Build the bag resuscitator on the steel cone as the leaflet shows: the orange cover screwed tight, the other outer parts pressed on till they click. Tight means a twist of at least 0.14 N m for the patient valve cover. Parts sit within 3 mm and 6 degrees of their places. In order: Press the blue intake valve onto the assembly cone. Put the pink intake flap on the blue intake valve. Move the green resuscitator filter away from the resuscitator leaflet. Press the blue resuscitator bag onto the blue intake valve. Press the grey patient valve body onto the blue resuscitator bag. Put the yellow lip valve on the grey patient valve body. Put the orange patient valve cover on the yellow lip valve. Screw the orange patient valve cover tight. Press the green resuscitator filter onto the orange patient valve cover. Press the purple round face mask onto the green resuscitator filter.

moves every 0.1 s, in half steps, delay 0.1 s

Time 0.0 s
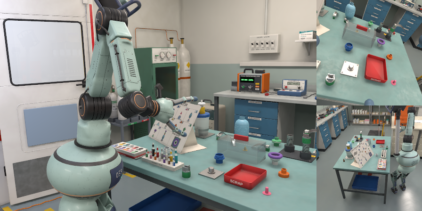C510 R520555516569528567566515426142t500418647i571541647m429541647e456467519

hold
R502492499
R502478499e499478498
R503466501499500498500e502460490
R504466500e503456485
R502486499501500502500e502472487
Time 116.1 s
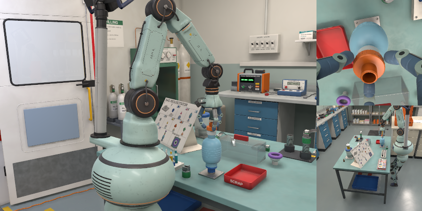C510 R558580559500600500489500599049t500468646i528516646m471517646e503454539

Rt500504500i496498500m503498500
Rt500499500i501500500m503498501
R500500500500508500500i501500500m503498501
R500504500500542500500t500501500i498499499m500501500
R500506500500582500500t500513496i485491494m512493494
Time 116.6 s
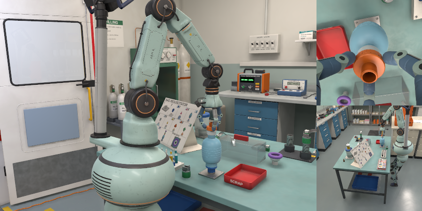C510 R558580559500600500491500600045t500469647i526515647m475515647e503454539

R499504498500600500500t500523491i472484486m525485486
R499502498500604500500t500529486i465481478m532481479
R498500501500604500500
R498500501500604500500t500527487i467481479m530482481
R500500500500604500500i467480479
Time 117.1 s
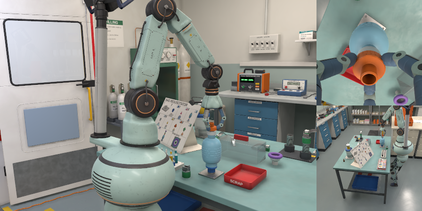C510 R558580558500600500571500571039t500472646i523514646m477514645e503454539

R500500500500604500500
R500500500500604500500
R499500498500602500500
R500500500500604500500
R500500500500606500500
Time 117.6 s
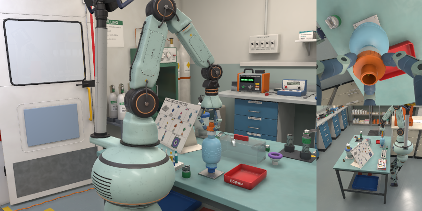C510 R558581558500600500598500482039t500473646i523514646m477514645e503454539

R500500500500604500500
R500500500500604500500
R500500500500604500500
R500500500500604500500
R500500500500604500500
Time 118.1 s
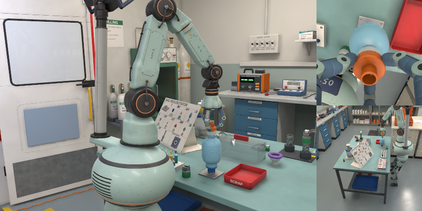C510 R558581558500600500540500408039t500473646i523514646m477514645e503454539

R500500500500604500500
R500500500500604500500
R500500500500604500500
R500500500500604500500
R500500500500598500500
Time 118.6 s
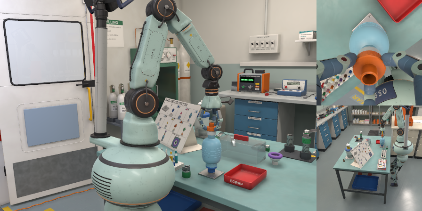C510 R558581558500600500447500415039t500473646i523514646m477514645e503454539

R500500500500560500500
R500500500500522500500
hold
Ri468479478
Rt500520491i474483485m524486487
Rt500507498i491494497m509495497
Rt500499500i501501500m499500500
Rt500497500i502502500m497502500
Rt500495500i504502500m496502500
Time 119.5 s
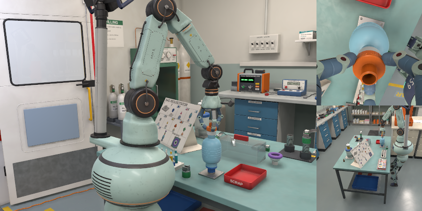C510 R558581558500600500415500448041t500471646i525515646m476515646e503454539

Rt500492500i507504500m493503500
Rt500494500
Ri504502500
hold
hold
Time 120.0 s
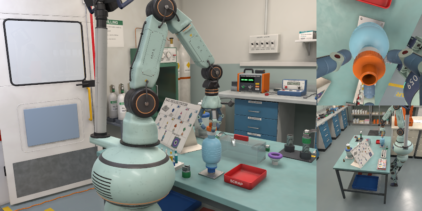C510 R558581558500600500415500448058t500463646i532519646m468518646e503454539

R500500500500492500500
R500498500500456500500
R498498501500420500500m500500501
R498498501500400500500
R500498500500396500500
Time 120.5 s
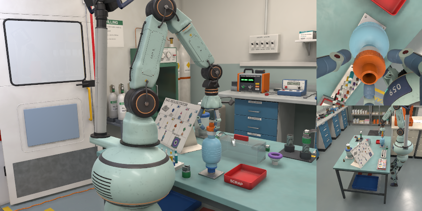C510 R558581558500600500442500419058t500463646i532519646m468518646e503454539

R502498499500396500500
R499498498500398500500
R499498498501396502500
R500500500501396502500
R500500500500396500500
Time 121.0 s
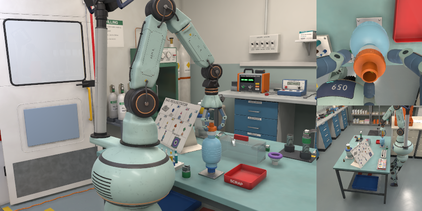C510 R558580558500600500534500406058t500463646i532519646m468518647e503454539

R500500500500394500500
R500500500500396500500
R500500500500396500500
R500500500500396500500
R500500500500396500500
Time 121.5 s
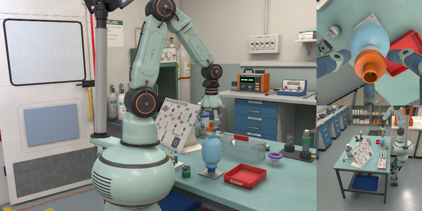C510 R558580558500600500597500476058t500463646i532519646m468518647e503454539

R500500500500396500500
R500500500500396500500
R500500500500396500500
R500500500500396500500
R500500500500394500500
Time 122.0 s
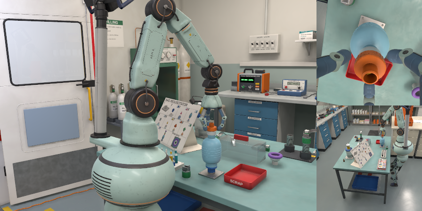C510 R558580558500600500575500566058t500463646i532519646m468518647e502454539

R500500500500396500500
R500500500500396500500
R500500500500402500500
R500500500500440500500
R500500500500478500500
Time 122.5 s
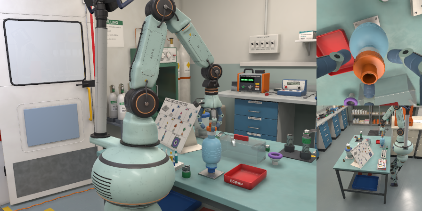C510 R558580558500600500493500600058t500463646i532519646m468518647e502453539

hold
hold
R501500502t500504500i496497500m505497499
R504500503m505497499
Rm505497500
Rt500504500i496498500m504498500
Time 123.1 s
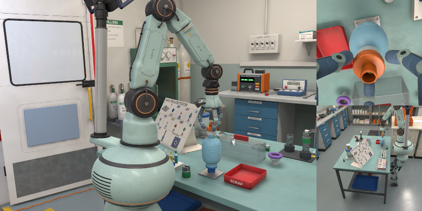C510 R558580559500600500489500599051t500466646i529517646m472516646e503454539

Ri496498500m504498500
Rt500504500i496498500m504498500
Rt500504500i496498500m504498500
R500500500500508500500t500504499i494497498m505497498
R500504500500544500500t500514495i481489491m519489491
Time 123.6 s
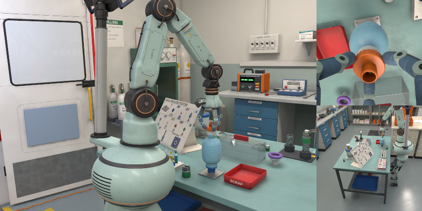C510 R558580558500600500490500599043t500470646i526515647m475514647e503454539

R498506501500582500500t500524489i470483482m530483482
R498504501500602500500t500526487i467481479m532481479
R500502500500606500500i468482480m531482480
R500502500500608500500t500525488
R500502500500608500500
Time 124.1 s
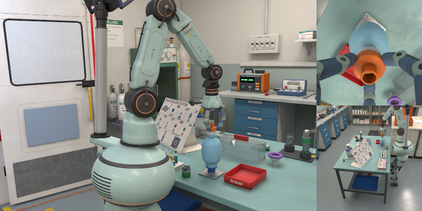C510 R558581558500600500565500576039t500472645i524514645m478514645e503454539

R498502501500606500500
R498502501500606500500
R500502500500606500500
R500502500500606500500
R500502500500606500500
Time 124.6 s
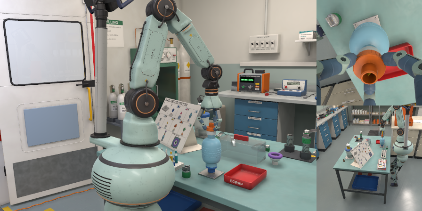C510 R558581558500600500599500487039t500472645i524514645m478514645e503454539

R500502500500606500500
R500504500500606500500
R500508500500606500500
R500510500500608500500
R500510500500608500500
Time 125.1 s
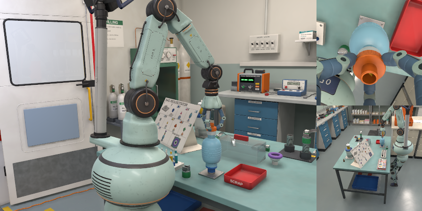C510 R558581558500600500544500410039t500472645i524514645m478514645e504454539

R500510500501606502500
R500510500501602502500
R500510500500588500500
R500510500500572500500
R500510500500566500500i467483481m528480482
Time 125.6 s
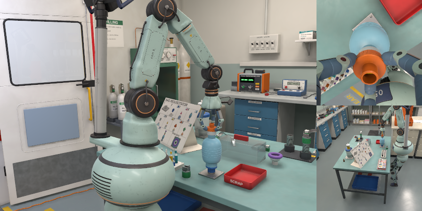C510 R558581558501600500457500410039t500472645i525513645m479515645e504454539

R500510500499564503500
R500510500501562502500i465488481m525476482
R500508500500560500500
R500508500500538500500i463491481m524473482
hold
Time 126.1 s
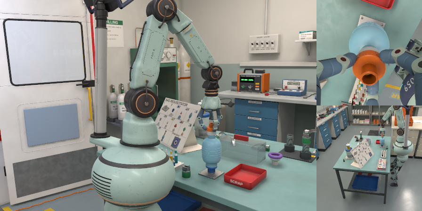C510 R558582558500600500416500446039t500472645i526509644m481518644e504454539

Ri463492482m523472482
hold
Rt500519492i472490487m521480487
R501502502t500507498i490497497m507492497
R501498502500502500500t500499500i501500500m500501500
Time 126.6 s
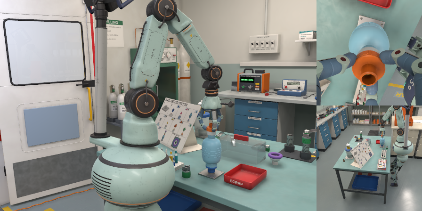C510 R558581558500600500415500447039t500472645i526509645m480517645e504454539

R500498500t500497500i503502500m498502500
Rt500496500i504502500m497502500
R500500500t500492500i505507501m490502501
Ri504507501m490501501
Rt500496501i503506501m492500501
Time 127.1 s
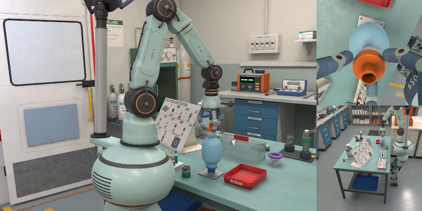C510 R558581558500600500414500448052t500464646i531514645m474520646e503454539

hold
R500494500i501502501
R500468500
R504442503t500506500i495498500m504497500
R522434516503496496500t500503499i496499499m502498499
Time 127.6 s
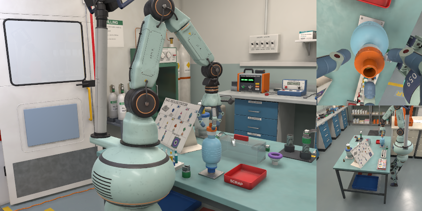C510 R558576559500600500414500448059t500462647i533519647m468519646e501453538

R544446531504492491500t500512497i485492496m514491496
R563478551507490483500t500505500i496498500m503498500
R571512567508486480500t500503501i498499501m502499501
R568530577510484477500t500501501i500500502m500500502
R559538582512482476500t500509497i488493496m511493496
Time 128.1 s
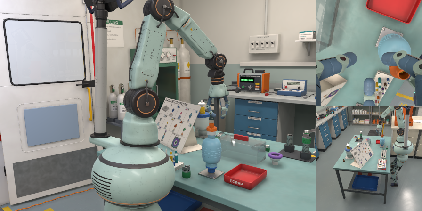C510 R572570571512599506421513441042t500471646i525515646m475515646e501453539

R549540585510480477500t500502500i498499500m502499500
R542542589509480479500t500508498i490494496m509494497
R535542592509478482500t500496502i505503502m496503503
R531544597508476485500m496502502
R526542597505476488500
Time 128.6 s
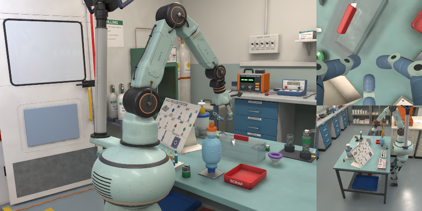C510 R585580595528594518437532429029t500476646i519511645m481511645e514459550

R520542598503476492500
R514542599499476498500
R513542602495476503500
R509542604492476506500
R505542604489476510500
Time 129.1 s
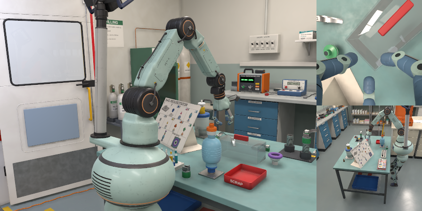C510 R589591622525594522455531417038t500473647i523513646m477513646e525471565

R499540602486478512500
R498542603484480513500
R495544602483482516500
R495548598482482516500
R493554590483484516500
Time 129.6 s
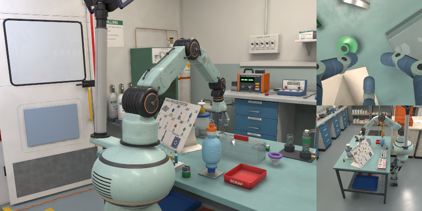C510 R588602650509599510469512406038t500473647i523514646m477513646e533493585

R492560579486488512500
R493556556491492509500
R496546531496494505500
R499526512
hold
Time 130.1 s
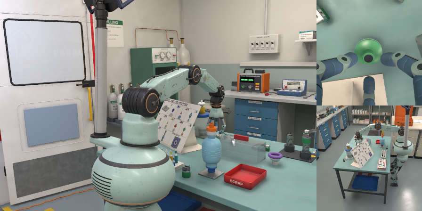C510 R586617664500600499477499403038t500473647i523513646m477513646e537523599

hold
hold
hold
R500516500t500502499i498499499m502499499
R500530500t500506498i494496498m507496497
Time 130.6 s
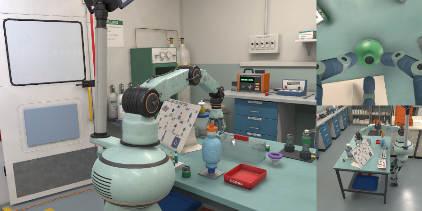C510 R586617664500600500477500403038t500473647i523513646m477513646e537524599

R497536499t500505500i497498500m504498500
R497532499i498499501
R499520498t500502501i499499501m501500501
R500508500t500504501i497498501m503499501
Rt500504500i496498500m503498500
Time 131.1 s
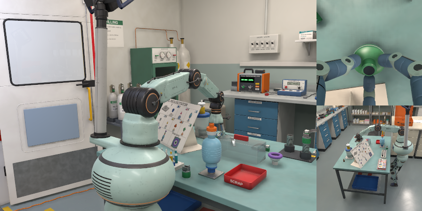C510 R586625664500600500477500403028t500478646i519511646m481511646e537529600

Rt500505500i496498500m503498500
Rt500505500i496498500m504497500
Rt500505500i496498500m504498500
R499496498t500501500i499499500m501499500
R501470493t500506497i493496496m507496496
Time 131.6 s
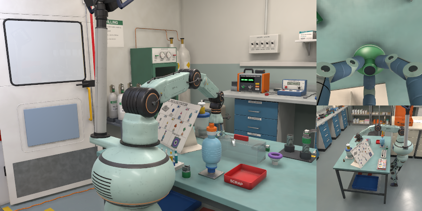C510 R586624664500600500477500403019t500484647i516509647m484509647e537529600

R503438485500502500500t500510494i487492492m513492492
R506416465500506500500t500513493i484490490m516490490
R510410445500508500500
R511410431498508501500i485491491m515491491
R511414426498510501500
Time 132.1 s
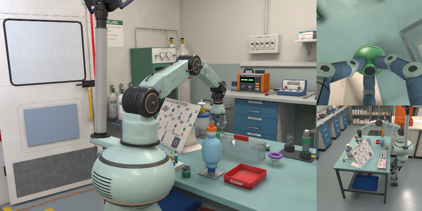C510 R587606655501600501473501404016t500485646i514508646m485508646e537511595

R510418425498512501500
R508420421498512501500
R508424417498512501500
R507426415500514500500
R502432413500516500500
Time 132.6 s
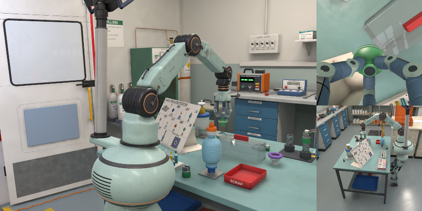C510 R590584634501600500463501407016t500485646i514508646m485508646e534488580

R498436411498514501500
R493442404498514501500
R487448403498516501500
R479452400498516501500
R471456402498514501500
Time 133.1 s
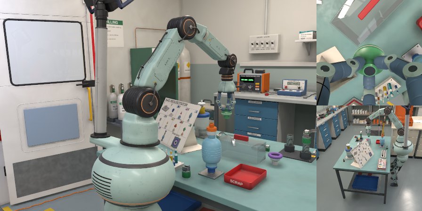C510 R588569608501600501450501414016t500485646i514508646m485508646e526470563

R461458405498514501500
R456458408498514501500
R451456411498514501500
R447452412499512503500
R443452417499512503500
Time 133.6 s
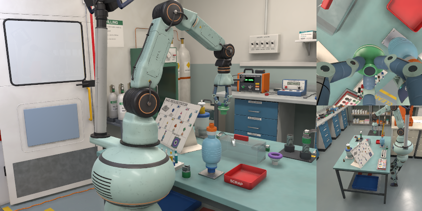C510 R577557583501600501439501421016t500485646i514508646m485508646e510457546

R442454420498510501500
R439458419498508501500
R440470425498508501500
R454496443
R472520465498502501500
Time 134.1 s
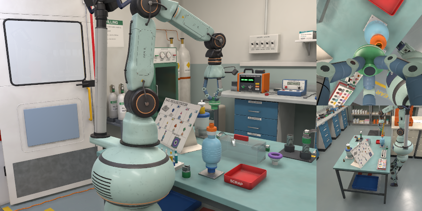C510 R561547562501600501432501427016t500485646i514508646m485508646e488451533

R490520485
hold
R500500500498500501500
hold
R500504500
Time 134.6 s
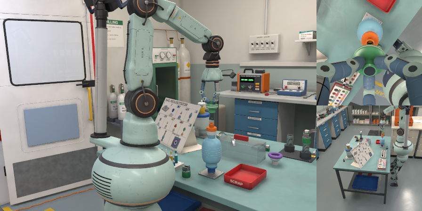C510 R559550559500600500432500427016t500485646i514508646m485508646e485450532

R499526498498500501500
R499548498497500504500
R499548498
R500538500
R497528499
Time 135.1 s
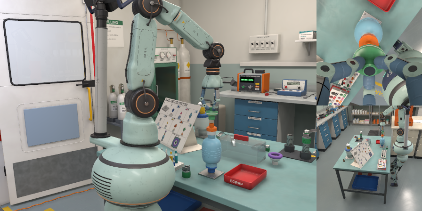C510 R559559558498600499432498427016t500485646i514508646m485508646e490451534

R500520500i485492492m515492491
R500518500
R500516500
hold
R500502500
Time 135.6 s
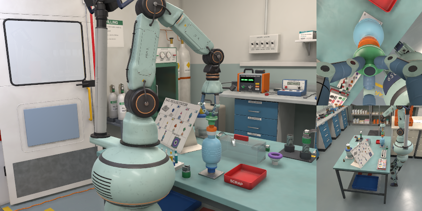C510 R558564558498600499432498427016t500485646i514508646m485508646e493451535

hold
hold
R500510500
R500520500
R500524500
R500522500
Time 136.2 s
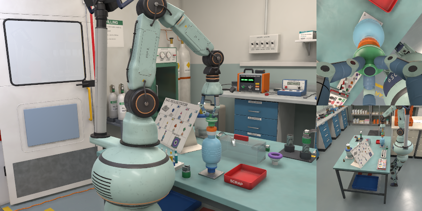C510 R558566558498600499432498427016t500485646i514508646m485508646e494452536

R498522501
R498528501
hold
R499526498
hold
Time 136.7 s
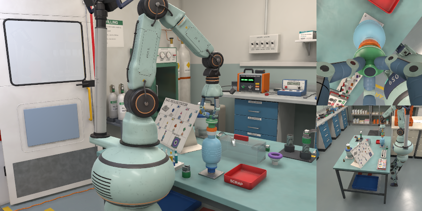C510 R559568558499600499432499427016t500485645i514509645m485509645e495452536

R497526499
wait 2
R497518499
R497508499
R500502500
R500496500
R498494501
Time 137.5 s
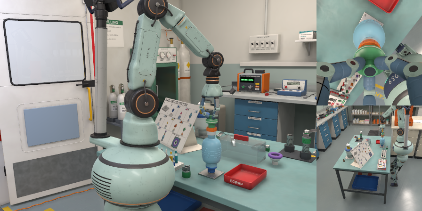C510 R559568558499600499432499427016t500485646i514508645m485509645e495452536

Rt500510495i487492493m513492493
R500496500t500511494i485491491m515491492
Rt500512494
Rt500511495i486492492m514492493
R499498498t500505498i494496497m506496497
R499500498t500499500i501500500m499500500
Rt500497500i502501500m498501500
Rt500496500i504502500m496502500
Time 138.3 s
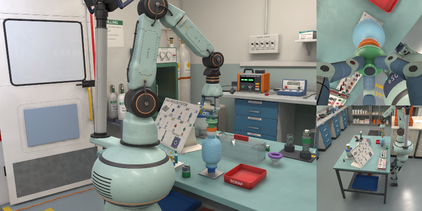C510 R558567558498600499432498427018t500484646i515509646m484509646e495452536

Rt500490500i508505500m492505500
hold
Rm496503500
hold
hold
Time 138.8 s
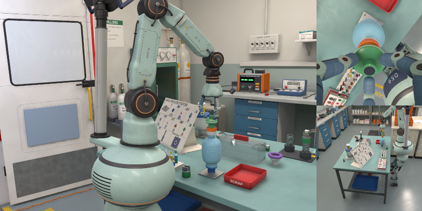C510 R558567558498600499432498427037t500474646i523513646m477513646e495452536

hold
hold
R501470502t500491500i508504500m492504500
R508444503t500479500i518510500m482510500
R540450511500496500500t500478500i519511500m480511500
R574474520500494500500i514508500
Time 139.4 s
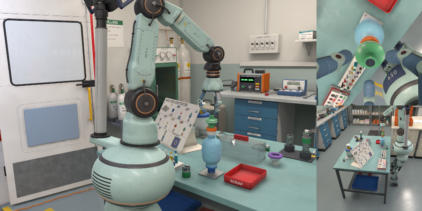C510 R560560559499600499432498427063t500460647i534519647m467519646e492451535

R595500527500490500500
R600516527500488500500m497502500
R597522526502488499500t500499500
R597522526502486499500
R598524528501486497500
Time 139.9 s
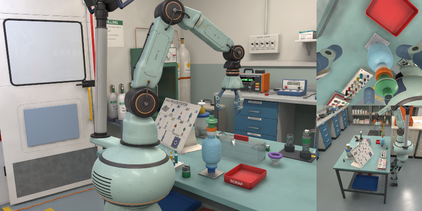C510 R585561566498600499440498420085t500449646i544525646m456525646e512457541

R598526528501484497500
R598532528501484497500
R594540525501484497500
R589550523501482497500
R582560523501482497500
